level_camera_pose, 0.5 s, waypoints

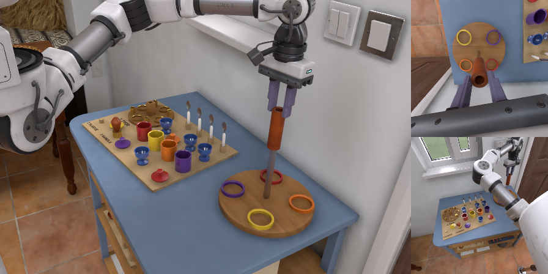R 179 365 743, 0 100 1, -66 -1 75, 31. Base. Camera 644, 2 51 86, 100 -3 0
R545591436500600501434499575031 B500500500

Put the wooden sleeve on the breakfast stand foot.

R545617436500600501434499575021
